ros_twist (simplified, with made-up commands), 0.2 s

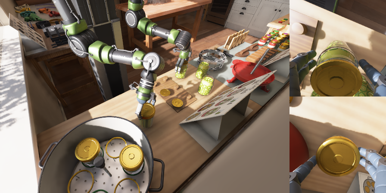R 474 -91 122, 1 1 -100, -34 94 1, 83, tips 0 -50 145, 12 50 146, -12 50 146. L 316 362 82, 0 0 -100, -21 98 0, 94, tips 0 56 146, 12 -55 147, -12 -55 146. Base. Camera 787 -332 641, -54 41 -73, 62 79 -2

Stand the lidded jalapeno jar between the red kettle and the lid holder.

right_twist: {linear: {x: 0.009, y: 0.001, z: 0.017}, angular: {x: 0.00, y: 0.01, z: -1.03}}
right_gripper: {position: 0.068}
right_thumb: {thumb_x: 0.000, thumb_y: 0.000, thumb_z: 0.000}
right_index: {index_x: 0.000, index_y: 0.000, index_z: 0.000}
right_middle: {middle_x: 0.000, middle_y: 0.000, middle_z: 0.000}
left_twist: {linear: {x: 0.000, y: 0.000, z: 0.000}, angular: {x: 0.00, y: 0.00, z: 0.00}}
left_gripper: {position: 0.095}
left_thumb: {thumb_x: 0.000, thumb_y: 0.000, thumb_z: 0.000}
left_index: {index_x: 0.000, index_y: 0.000, index_z: 0.000}
left_middle: {middle_x: 0.000, middle_y: 0.000, middle_z: 0.000}
cmd_vel: {linear: {x: 0.000, y: 0.000}, angular: {z: 0.00}}
